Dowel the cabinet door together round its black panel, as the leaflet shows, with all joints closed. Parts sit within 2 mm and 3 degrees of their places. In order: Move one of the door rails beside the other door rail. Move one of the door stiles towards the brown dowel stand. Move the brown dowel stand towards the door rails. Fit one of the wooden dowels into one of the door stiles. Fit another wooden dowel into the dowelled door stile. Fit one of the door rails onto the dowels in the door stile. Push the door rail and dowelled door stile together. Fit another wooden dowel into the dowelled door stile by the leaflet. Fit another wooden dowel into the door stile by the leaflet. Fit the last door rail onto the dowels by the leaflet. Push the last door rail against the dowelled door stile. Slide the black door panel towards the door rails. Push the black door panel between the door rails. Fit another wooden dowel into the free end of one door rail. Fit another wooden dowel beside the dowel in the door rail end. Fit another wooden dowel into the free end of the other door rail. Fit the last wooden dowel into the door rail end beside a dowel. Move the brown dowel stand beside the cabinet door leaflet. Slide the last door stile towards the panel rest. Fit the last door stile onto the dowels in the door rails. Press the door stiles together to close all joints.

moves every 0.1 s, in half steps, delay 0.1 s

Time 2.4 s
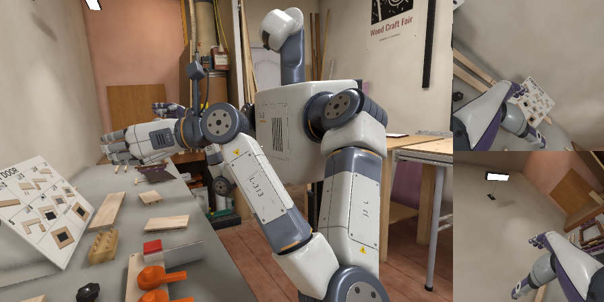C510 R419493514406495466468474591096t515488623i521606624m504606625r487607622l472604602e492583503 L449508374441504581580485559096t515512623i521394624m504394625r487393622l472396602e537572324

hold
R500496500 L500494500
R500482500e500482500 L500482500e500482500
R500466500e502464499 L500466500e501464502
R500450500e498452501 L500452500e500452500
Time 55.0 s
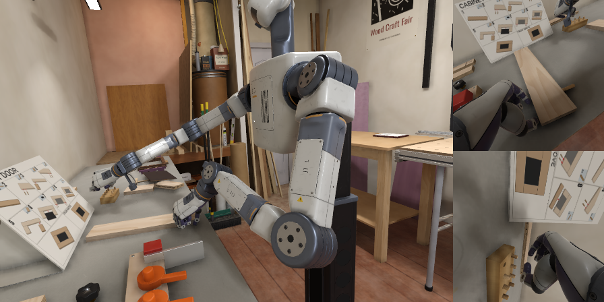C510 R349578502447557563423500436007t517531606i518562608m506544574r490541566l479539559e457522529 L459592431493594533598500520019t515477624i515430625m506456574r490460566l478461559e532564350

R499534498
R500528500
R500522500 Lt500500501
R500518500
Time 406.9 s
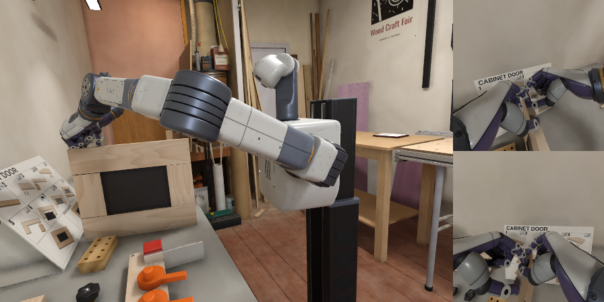C510 R386517423506577436401495484010t521532622i519569623m506543569r491540561l479540556e458500519 L394517421488577562599503516022t519479624i516428625m506456574r490459566l478461560e485499343

Rt494495502i497498501m500500497r499500497l500500498 L482558502t488513500i495488501
R486566493t494492502i497501501m500500497l500501498 L482562502t488512500i495487501
R486574493t494491502i497502501m500501498r500501499e496518493 L482570502t487512499i495487500e496516505
R487586492t494490502i497503501m500500501l500500501e496530493 L482582502t486512499e494528506
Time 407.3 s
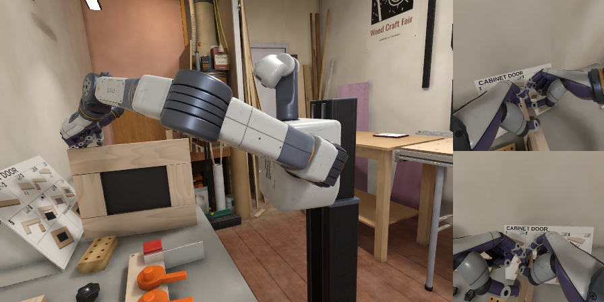C510 R386517423506577436401494484010t521532622i519569624m506544566r490540559l478541553e458500519 L394517421487577563599503517024t519480624i516427626m506456574r490459566l479461560e486499343

R486592493t494489502i497504501m500500503r500501502e494536492 L481588503t485512500i494487500e493534504
R484590491t493487503m500500504r500500503l500499503 L478586503t484514500
Rm500500503r500500503 Lt483516500
Rm500500503r500500503l501500502 L475584502t482517500
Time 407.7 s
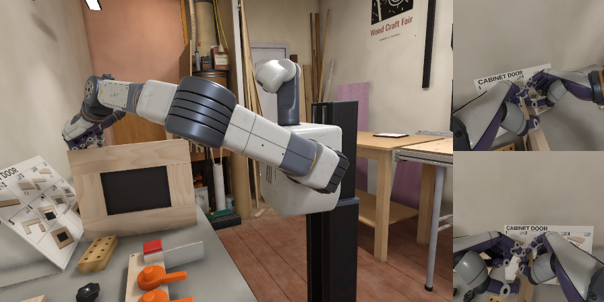C510 R387519423505576435401493485009t523535621i520572624m506544570r490541562l478540556e459503519 L395518421486576563599504516022t519477624i516423626m506456574r490459566l479461560e486501343

Rt492485503i495502501l501500502 Lt481518499i494491499
Rm500500502 Lt480519499i494492499
Rr500499501 Lt479520499
R482578491 L475576502t477525498i493489499
R484562491l500500501 L478560503t476527497i493488499
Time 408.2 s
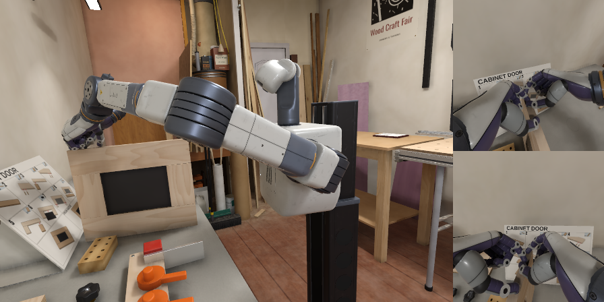C510 R387519423505576435401493485009t523534621i519572624m506544572r490540564l479540558e459503519 L395518422487576564599503516023t519477624i515423625m506456574r490459566l479461560e486502344

R486546493m500500501r500500501 L481544501t476528496
R489530495i496502502 L487530502t476528496
R493516497t493487503 L492514498t484521497i498494500
R497508499 L498496497t496496499i502513499m500500499r500500499l500500499
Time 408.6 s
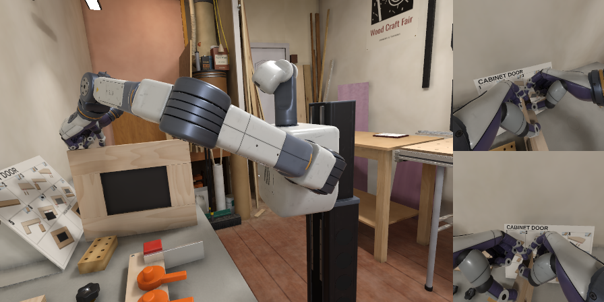C510 R386517422508578438401498484017t520525624i517570625m506544573r490540565l479540559e459502518 L394517421491578562599499517046t512497624i513415625m506456574r490459566l478461560e486500345

R498504501 L517482493t502474497i505527496m500500497r500500497l501500497
R500504500 L552470491t506459493i506535491e538472470
L576470495i504523493m500500497r500500497l501499497e550468459
L577486503t501514502i498480504m500500502r500500502l500500502e545476463
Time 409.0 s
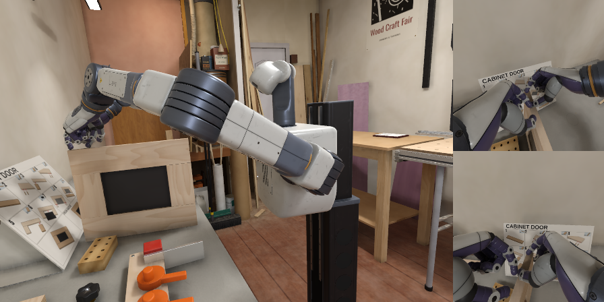C510 R386517422510579439401499484022t517521624i516573626m506544573r490540565l479540559e459502517 L405512420490579561599499517000t516461619i518448618m506456571r490459563l479460557e492496341

L568500512i497473507r500500502l500500502e536482471
L561508515i497477505e530486477
L559506516m500500502r500500501l500500501e530488480
L561506515m500500501e528488481
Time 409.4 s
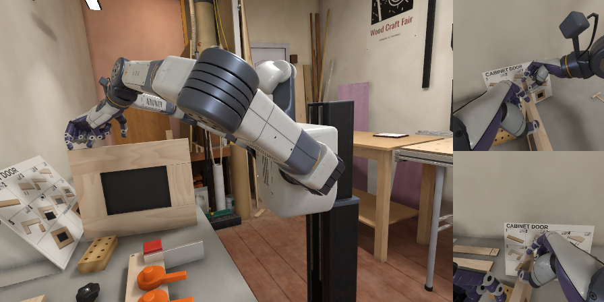C510 R386517423510579439401500484023t517520624i516573625m506544573r490540565l479540559e459501517 L416512423490579561599500517030t515484624i515421626m506456574r490459565l479461559e499493335

L561506515e529488483
L562506514e528488484
L562506516e527488487
L562506516e527488487
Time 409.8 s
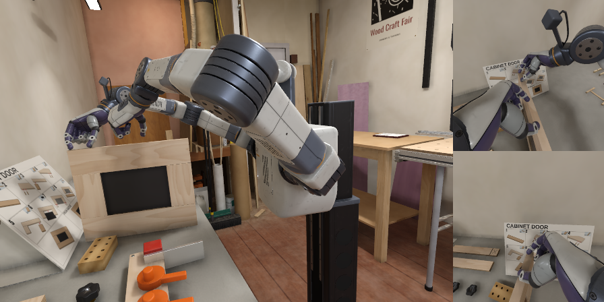C510 R386517422510579439401500484023t517520624i516573626m506544573r490540565l479540559e459501517 L429513426490579561599500517031t515485624i515421626m506456574r490460566l479461559e505490332

L561506515e527488489
L562506516e527490489
L569506516e528488491
L587508521e535484491
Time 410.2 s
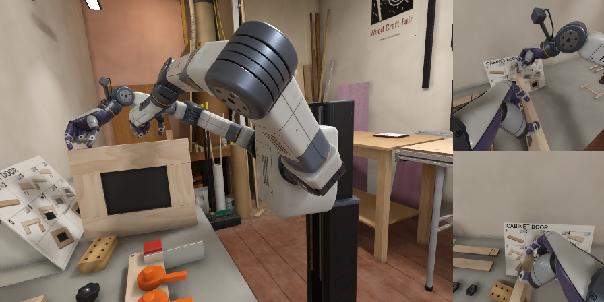C510 R386517422510579439401500484023t517520624i516573626m506544573r490540565l479540559e459501517 L442514429490579561599500517031t515485624i515421626m506456574r490460566l479461559e510487330

L588508523t500497500i500503500e534482494
L570512518t501488499i501511499m500500498r500500499l500500499e525486495
L541516511t500495500i500504500m499500500r499500500l501500500e515492497
L515520504t499500500i500499500m500500501r500500501l500500501
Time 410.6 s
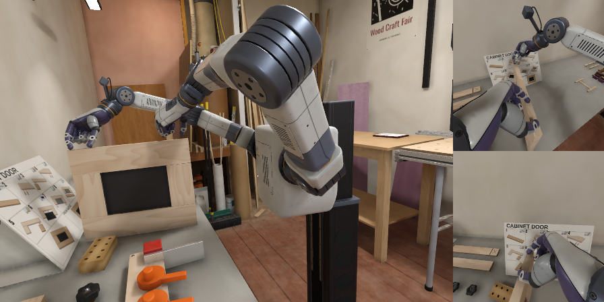C510 R386517422510579439401500484023t517520624i516573626m506544573r490540565l479540559e459501517 L457516432490579561599500517021t516478624i515427625m506457573r490460565l479461559e516484329

R498504501 L503520501m500500501l500500501
R500498500t498497500i499503500 Lt500503500i500498500
R517490503t498495500i499505500m500500501r500500501l500500501e511484509
R550482510t499495500e526474535 L498508501
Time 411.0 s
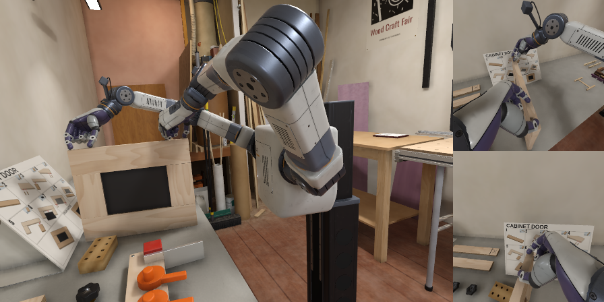C510 R387516423510579439401500484027t515518624i515576626m506544573r490540565l479540559e460500517 L457517432490579561599500517024t516481624i516426625m506456574r490460566l479461560e516485329

R574478517i500503500e535472551 Lt498502501i499499500
R576486519e532480551
R566494519e530484545 Li498498500
R559498516 Lt497504500
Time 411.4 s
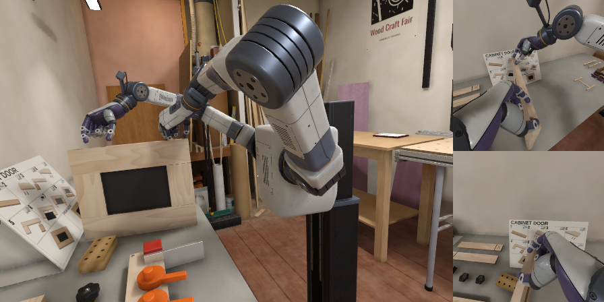C510 R403513426510579439401500484031t515515624i515579626m506544574r490540566l479540560e466496527 L457517432490579561599500516024t516480625i515425625m506456574r490460566l479461560e516485329

R558498514
R561498515 Lt497504500
R561496515
R559496516 Lt496503500
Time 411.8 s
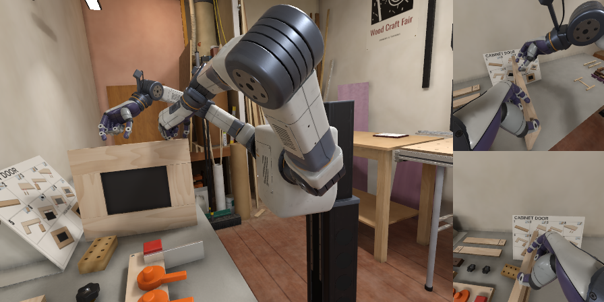C510 R414512429510579439401500484031t515515624i515579626m506544574r490540566l479540560e472494535 L457517432490579561599500517025t516481624i515425625m506457574r490460566l479461560e516485329

R559498516e530490530
R561498515 Lt496504500
R561496515
R558498514
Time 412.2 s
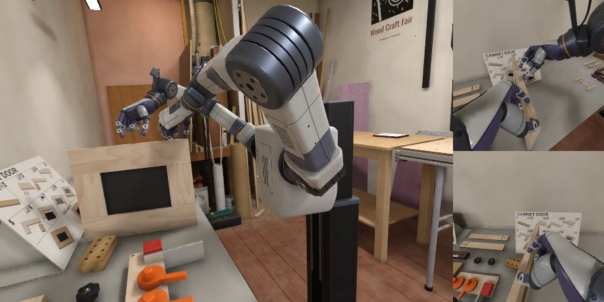C510 R427512432510579439401500484031t515515624i515579626m506544574r490540566l479540560e478493541 L458517432490579561599500517025t516481624i515425625m506457574r490460566l479461560e516485329

R569496516
R590496519e542494537
R597504514t500504500i500497500e542492534 Li500497501
R578520501t501511499i501490499m500500498r500500499l500500499e527492518
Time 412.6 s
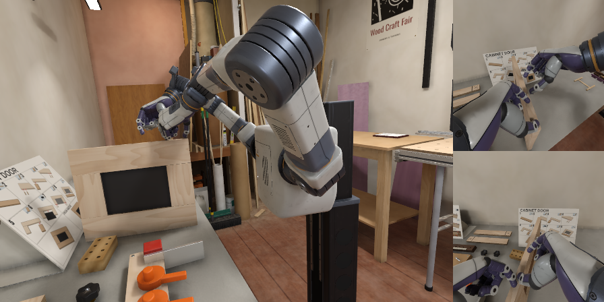C510 R446512435509579439401499484029t515517624i515577626m506544574r490540566l479540560e485492548 L458517432490579561599500517026t515482624i515424626m506457574r490460566l479461560e516485329

R545530489t500505500i500496500m500500501r499500500l500499500 Lt496503500
R519532485t500499500i499500500m500500501
R503528491i499503500m500500501r500500501 L496514501
R497526495 L496524501
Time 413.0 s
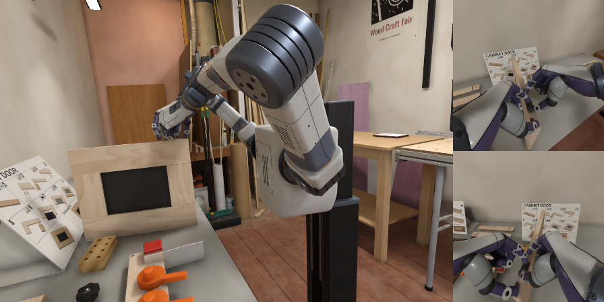C510 R450517433509579439401499484025t517519624i515575625m506544574r490540566l478539560e486491548 L458517432490578561599500517028t515483624i515425626m506457574r490460566l479461560e516485329

R494532499 L494534502
R493542497t498498500 L492544503t495501501i499498500
R489550495t496498500 L489554505
R488558493t494497501 L486560505t493502501i498499499
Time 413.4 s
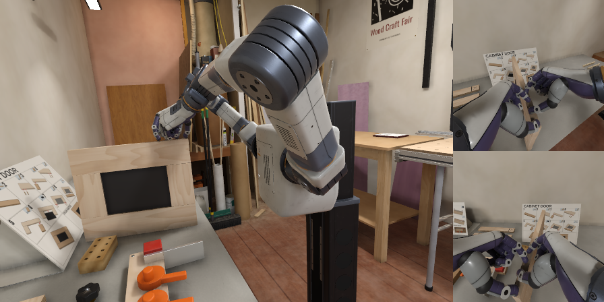C510 R451517434508577437401497484025t520520623i517575625m506544574r490540566l478539560e485493549 L458518432489577563599501516027t519482625i517423626m506457574r490460566l479461560e516486328

R486562493t495501500i499499500 L483564507t491502500
Rt495506500i499494500m500500498r500500498l500501498 Lt494499500i498503500
Rt495511499i499489499m500500497r500500497l501500497 L484560508t494492499i498508500m500500498r500500498l500500498
Rt495516498i499484498m500500497l501501497 Lt495486497i499514498m500500497r500500497l501500497
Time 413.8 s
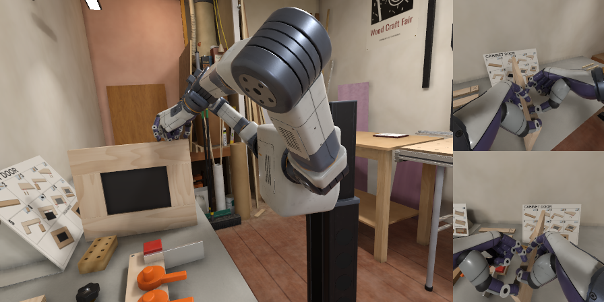C510 R451518434508577436401496483024t522520624i519575625m506544573r490540565l479539558e485494550 L458518432488577563599503516027t522482625i518424625m506456574r490460566l479461560e515487327

Rm500500497r500500497l501501497 Lt495481496i499518497m500500497
Rt494515497i498485497m500500497r500500497 Lm500500497r500500497l501499497
Rt493511498i497488498m500500497r500500497l500500498 Lt494492499i498514499m500500497r500500497
Rt493502500i497493500m500500497r500500497l500500498 Lt495502501i498507500m500500497l500500498
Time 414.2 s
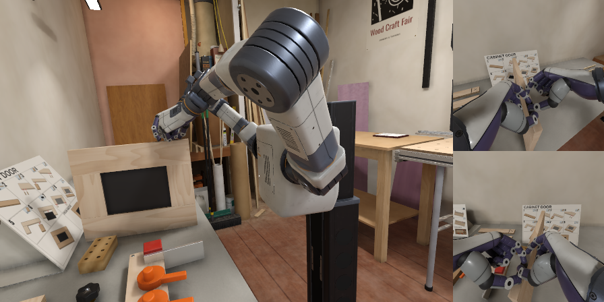C510 R449518434507577436401495484013t523529622i519570624m506544569r490540561l479540555e485494550 L456519432485577562598505518007t521466621i519431623m506456570r490460562l479460556e516486327

Rt493497501i496498501m500500497l500500498 Lt494507502i497503501m500500497r500500497l500500498
R497546492t493494502i496500501m500500497r500501498l500501498 L497548509t495509502i498502501
R498532494t493492502i496501501m500500499l500501500e497488488 L498532508t494513503i497498502m500500502r500500501l500500501
R501518494t493491502i496502501m500500502r500501501l500500501 L500516507t494518503i497493502m500500506r500500504l500501504
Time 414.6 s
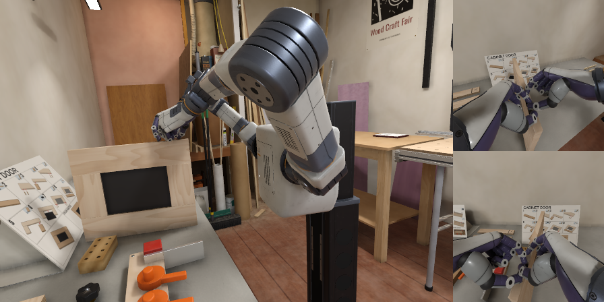C510 R450518433507577437401496484012t521530623i518570624m506544565r490541558l479541553e486493549 L457518432486577562598504518009t521467622i519430624m506456567r491460560l479460554e516486328

R504508495m500500503r500500503l500499503 L504500507t494518503i497491502m500500506l500501503
R503504498t495492501i498503501m500500504 L496484498t494517502i497491501m500500505
R502506499m500500503r500500503l500499503 L477466480t494513500i497492500m500500502r499500502l500500502e506500494
Rt497495500m500500503 L457462469t498505500i499497500e502506492
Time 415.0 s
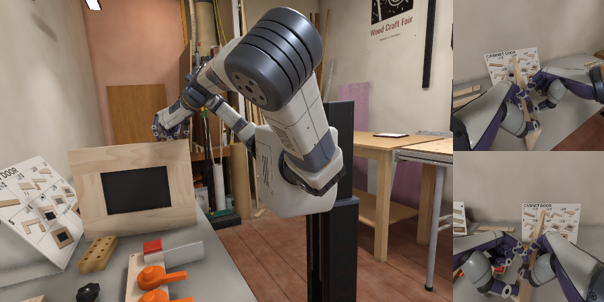C510 R450517433509578438401499484020t517523624i516573625m506544570r490541562l478540556e486492548 L456515431490579561599500517033t514487625i515421626m506457574r490460564l479461558e516486328

Rr500500502 L446478474t500499500i499500500r500500502e489508498
Ri499501500m500500502l501500501 L438496484t501497500i500502500
R498508501r500500502 L433502490r500500501
L427506492
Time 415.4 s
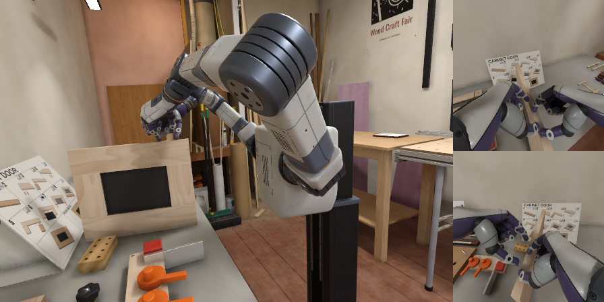C510 R450517433509579439401499484023t517521624i516574625m506544572r491541564l479539558e486491548 L444512426491579561599499516032t514486624i515421625m506457574r490460566l478461559e512488329

Rm500500501l500500501 L413512496
L411518500t501498500i501503500e455510526
L431524505t501488498i501513498m500500498r500500499l501500499
L458526506t501497500i501504500m500499500r500500501l500500501
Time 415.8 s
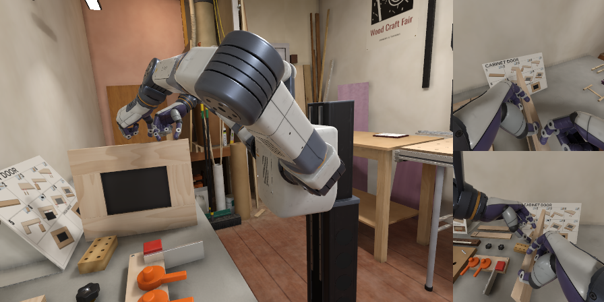C510 R450517433510579439401499484023t516520624i516573625m506544573r491541565l479539558e486491548 L428515426491579561599499516026t515482624i515426625m506457574r490460566l479461559e503490333

L483526504t501486498i501513498m500500498r500500498l500500499
R499504498i499501500 L494520502t499503501i499495501m500500501r500500501l500500501
R500498500t498497500i499503500m500500501l500500501 L500510500
R490486507t499495500i500504500r500499501 L500506500t499508501i499491501r500500501
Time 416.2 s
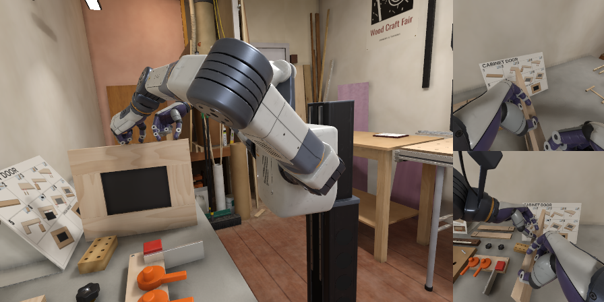C510 R451517433510579439401500484025t516520624i515575625m506544573r491541565l479539559e486491548 L425517427490579561599499516018t516477624i516430625m506457574r490460566l478461559e502491333

R469472518i500504500m500500501 Lt498507501i499492501
R441472520499500498500 Lt498506500i499493500
R411488512497500499500e478514493 Lt498505500i499494500
R392504501497500499500e468514481 Li499495500
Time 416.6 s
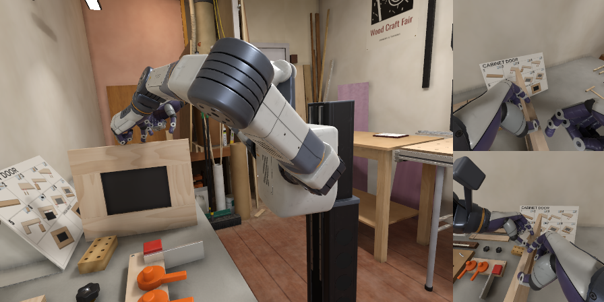C510 R440512436510578439401500484030t515516624i515578625m506543574r491540566l479539559e484493548 L425517427490579561599500516027t516482624i515424625m506457574r490460566l479461560e502491333

R386510495497500499500e460516474
R397514494496500501500e460518474 Lt498501500
R422524495e468516481 Lt499495500i500504500r500500499l500500499
R451536495e478516488 Lt500489499i501509499m500500497r500500497l501500497
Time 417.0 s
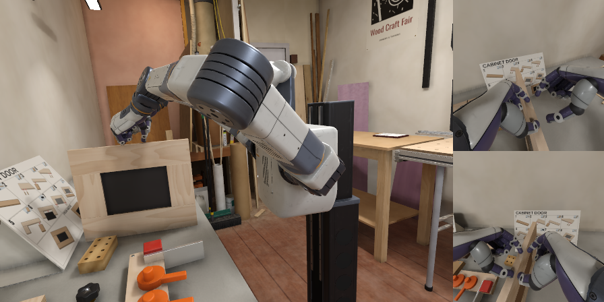C510 R419516435511577437401500483030t515516624i515578625m506544574r491540566l479539559e476497543 L425517427490579561599500516026t516482624i515424625m506457574r490460566l478461559e502491333

R480548492e488514496 Lt500486498i501513498
R496548491e493510500 Lt500490498m500500497r500500497l501499497
R502534489 Lt499498500i500502500m500500497r500500497l501500497
R502518489 Lt498504501i499496501m500500497r500500497l500500498
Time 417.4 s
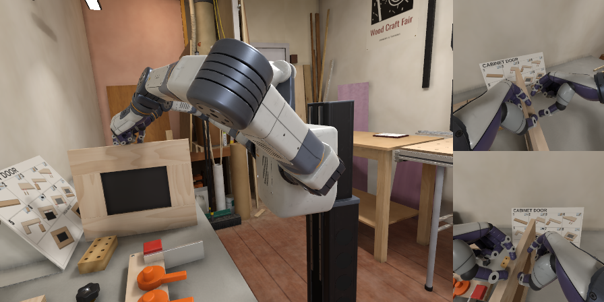C510 R417523434510577437401500483030t515516624i515578625m506544574r491540566l479539559e474499542 L425518427490579561599499516010t517471623i516435624m506456570r490460562l479460556e502491333

Lt498506501i499494501m500500497r500500497l500500498
Lt498507501i499494501r500499499l500499499
Lt498506501i499494501m500499500l500499500
R500500500499500498500 Lt498505501m500500502r500499502l500500502
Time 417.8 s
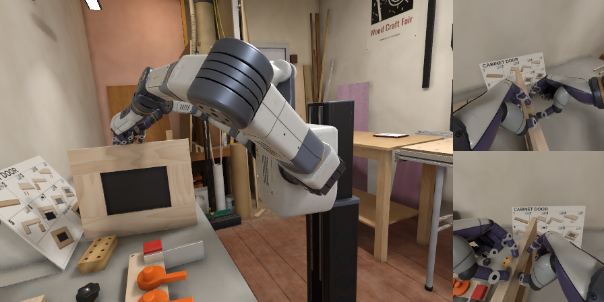C510 R418524433510577437401500483030t515516624i515578625m506544574r491540566l479539559e473499542 L425518427490579561599500516016t517475624i516431624m506456567r490460560l479460554e502491333

Lt498505501i499495501m500500503
R497502499 Lr500500502l500501502
Lm500500502r500500502l500500502
Lt499504500m500500502
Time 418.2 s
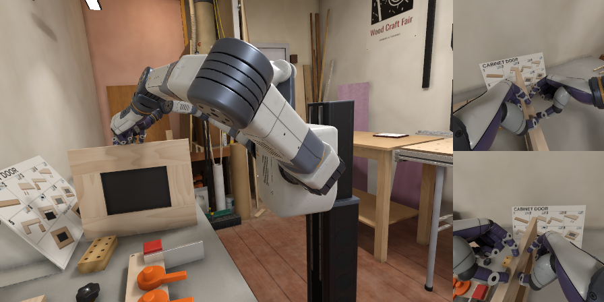C510 R418524433511576436401500483030t515516624i515578625m506544574r491540566l479539559e473499542 L425517427490579561599500516019t517477624i515429625m506456571r490459563l478460557e502491333

Lm500500502r500500502
Li500496500l501500501
Lm500500501
hold
Lm500500501
R500500500 Li499498501
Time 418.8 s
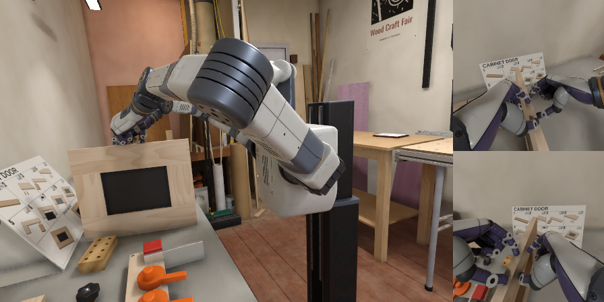C510 R418524433511576436401500483030t515516624i515578625m506544574r491540566l479539559e473499542 L425517427490579561599500516022t517479624i516428625m506457573r490459565l479460558e502491333

L498506501
R499500503 L498506504
R497502507 L497506507l500501501
R496502512 L497506514
R495504518497500499500 L496508519t498502500i499497500r500500501
R496504522 L495508525t498503500i499495500
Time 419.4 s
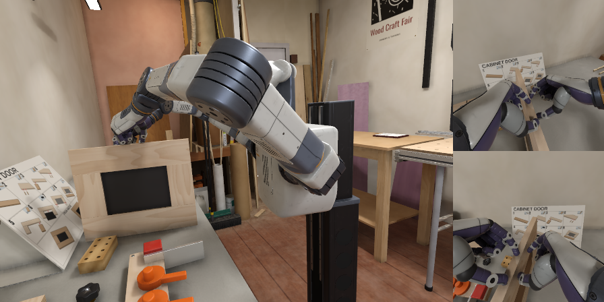C510 R418524435511576436401500483030t515516624i515578625m506544574r491540566l479539559e474500544 L425517429490579561599500516023t516480624i516428625m506457573r490459565l479461559e501491335

R495504528497500499500 L494508531t498505500i499494500m500500501
R492504532497500499500 L493508536t498506501i499493501l500500501
R491508537494500499500 L492504532t498506501i499493501
R491510540494500499500 L494490523t498505500i499493500e496486522
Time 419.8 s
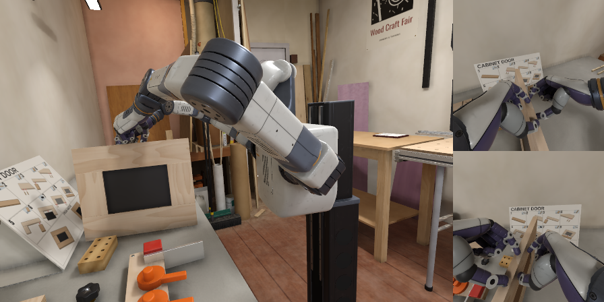C510 R417525441511574434401500483030t515516624i515578625m506544574r491540566l479539559e476504549 L424518436490579561599500516029t516484625i515424626m506457574r490459566l479461560e498489340

R490510546494500499500 L499486498i499494500
R491512547494500499500e521526534 L506488467497500499500t500501500i500498500
R493516551494500499500t500499501e523528535 L511510444t500499500i500501500
R491518552494500499500e523532535 L509538446497500499500
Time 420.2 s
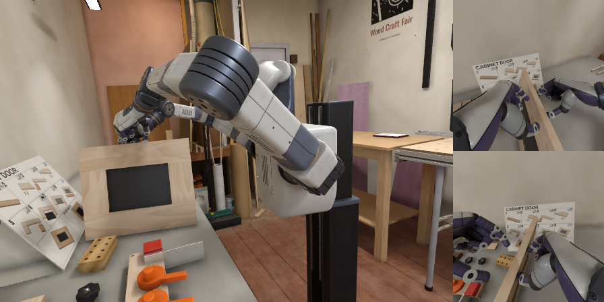C510 R415527450511572431401500484030t515516624i515578625m506544574r491540566l479539559e480510556 L424516433491580560599499516034t515487624i515419625m506457574r490459566l479461560e500490337

R489524556493500497500e525538536 L505568453496500501500i500502500
R488528561492500498500 L502590460494500499500
R489532563492500498500 L503604464494500499500
R490534560492498498500t501500500 L500612471496500498500e496534476
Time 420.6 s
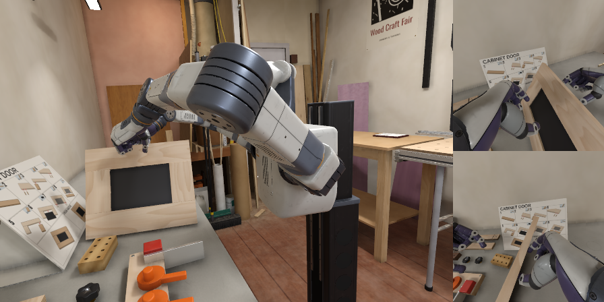C510 R412533463512567427401500484032t514515625i515579625m506544574r491540566l479539559e485518563 L425533422491582557599500517032t515486624i515421625m506457574r490459566l479461560e501496330

R490538557492500498500 L498614479496500498500
R490544557492500498500t502500500i500501501 L496616491494500499500
R490546557492500498500 L496616498
R489550556492500498500 L496616501496500501500e468544502
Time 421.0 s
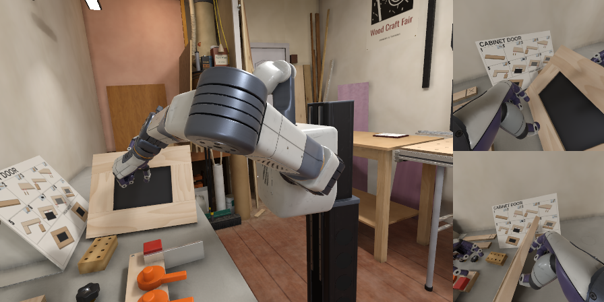C510 R411540474513563424401500483032t514515625i515579626m506544574r491540566l479539559e491527569 L425554420491583555599499517032t515486624i515421625m506457574r490459566l479461560e497505328

R490552550493500500500 L496612501496500501500e467544508
R492554546493500500500 L495610503494500499500e463550510
R493556543494500499500t503500500 L494602506e463556513
R492558542494500499500i501499499 L493590512497498499500e463552517
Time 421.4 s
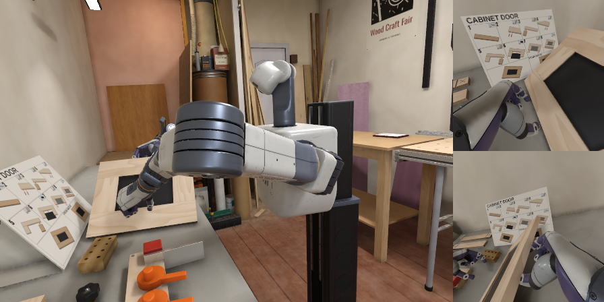C510 R409551485513559420401500484032t514515625i514580626m506544574r491540566l479539559e496533572 L424577420492585552599499516032t515486624i515421625m506457574r490459566l479461560e490515329

R494560538494500499500 L494574516496498501500
R495560535 L496552519494500499500
R495560532497498499500i501500500 L496530519
R495558528496500501500 L497512514
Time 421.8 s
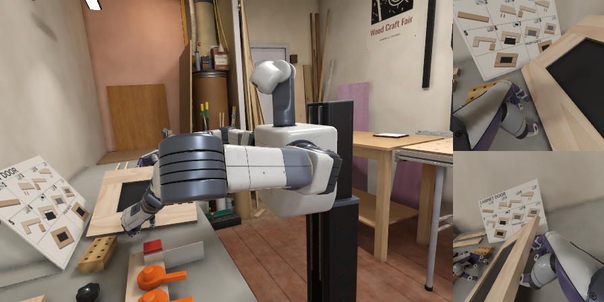C510 R407565494514556418401500483031t515515624i515579625m506544574r491540566l479539559e499537573 L422591424493587550599499517032t515486624i515421625m506457574r490459566l479461560e484522334

R497556524498500501500 L498502508
R498554518503500501500i502500500 L501498504
R498552516508500502500 L501498504
R497548514511500502500
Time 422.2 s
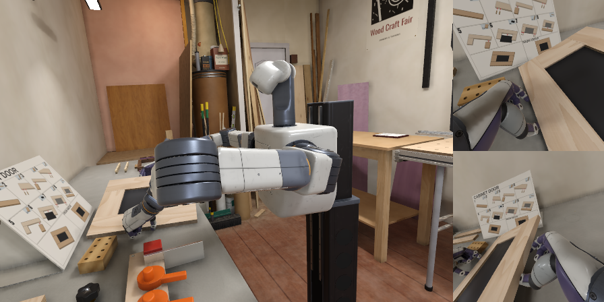C510 R406577498514557419401500483032t516515624i515579625m506544574r491540566l479539559e499539573 L422592426492587549599499517032t514486624i515421625m506457574r490459566l479461560e483522335

R498544511511500502500t501500500 Lt501500500
R500540507511500502500
R500534507509500503500 L501498502
R501530504509500503500i501499501e494496499
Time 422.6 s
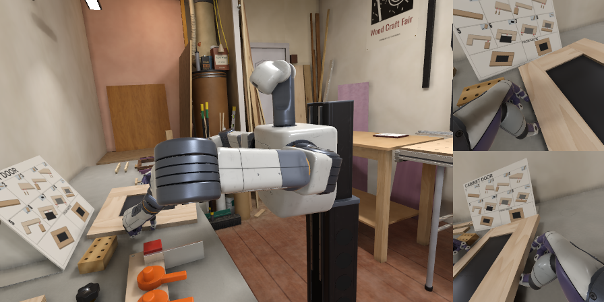C510 R406586501513563423401500483032t516515624i515579625m506544574r491540566l479539559e498540573 L422591426493587550599499517032t515486624i515421625m506457574r490459566l479461560e483522335

R499526503
R500518500506500501500 L500500500
R503514501506498501500i500499500
R502506499
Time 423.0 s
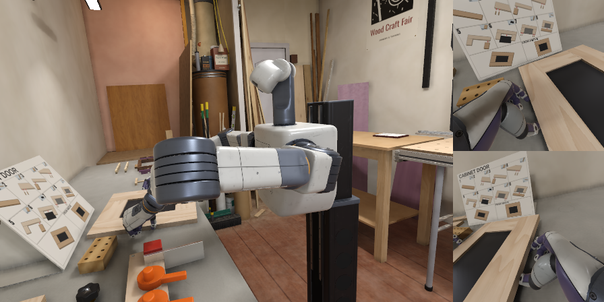C510 R406591502513565425401501484032t515515624i515579626m506544574r491540566l479539559e497540573 L422591426492587549599499517032t515486624i515421625m506457574r490459566l479461560e483522335

R500502500t501500500
R501498502t501500500i501499500
R501498504
R500498507 L501500502t501499500
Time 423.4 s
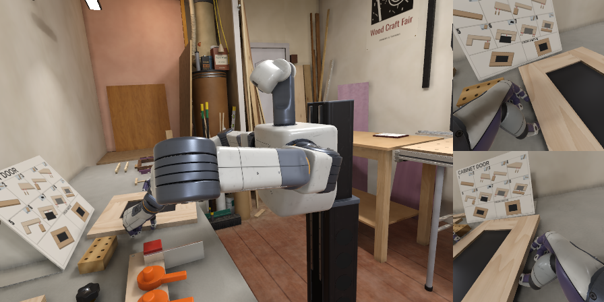C510 R406592502513566426401500483031t515515624i515579626m506544574r491540566l479539559e497540573 L422591426492587550599499517032t515486624i515421625m506457574r490459566l479461560e483522335

R498498508t501500500
R499498510
R499498510
R498498508
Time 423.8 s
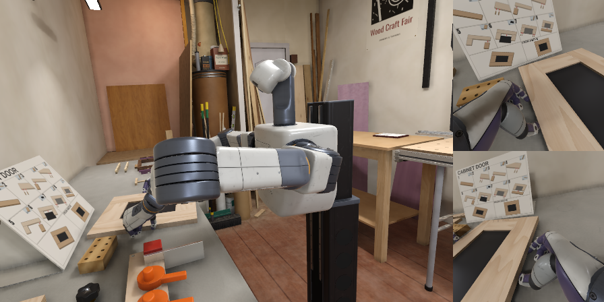C510 R406592504513566426401500483031t515515624i515578626m506544574r491540566l479539559e497540573 L422591426492587550599499517032t515486624i515421625m506457574r490459566l479461560e483522335

R498498508 Li501500500
R499500506
R500500507t502500500i501500499 L499500503
R499500510
